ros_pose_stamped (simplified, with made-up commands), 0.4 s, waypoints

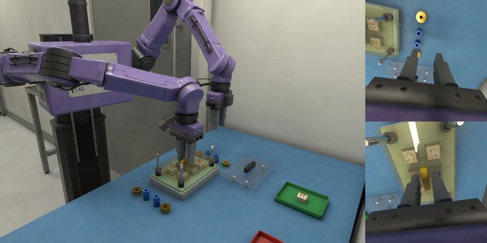R 534 101 75, 0 0 -100, -99 -16 0, 26. L 506 278 137, 0 0 -100, -16 99 0, 33. Base. Camera 1048 -372 457, -70 62 -35, 66 75 1
right_pose: {position: {x: 0.5344, y: 0.1013, z: 0.0753}, orientation: {x: -0.760, y: 0.650, z: 0.000, w: 0.001}}
right_gripper: {position: 0.0260}
left_pose: {position: {x: 0.5059, y: 0.2785, z: 0.1373}, orientation: {x: -0.079, y: 0.997, z: 0.000, w: 0.001}}
left_gripper: {position: 0.0330}
base: {forward: 0.0000, left: 0.0000, turn_left: 0.000}

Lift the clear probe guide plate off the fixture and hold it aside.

right_pose: {position: {x: 0.5347, y: 0.1015, z: 0.0791}, orientation: {x: -0.760, y: 0.650, z: 0.000, w: 0.001}}
right_gripper: {position: 0.0000}
left_pose: {position: {x: 0.5059, y: 0.2786, z: 0.1372}, orientation: {x: -0.079, y: 0.997, z: 0.000, w: 0.001}}
